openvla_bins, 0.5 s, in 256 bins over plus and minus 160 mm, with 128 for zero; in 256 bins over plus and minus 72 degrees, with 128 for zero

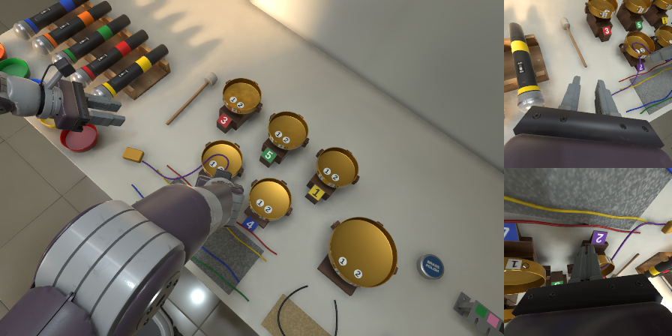R -85 42 744, -15 -8 98, -95 -28 -17, 2. L -311 -124 723, 64 4 76, 36 87 -34, 30. Camera 749, 10 -40 -91

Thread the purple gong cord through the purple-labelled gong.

126 144 122 125 128 128 0 128 128 128 128 128 128 81
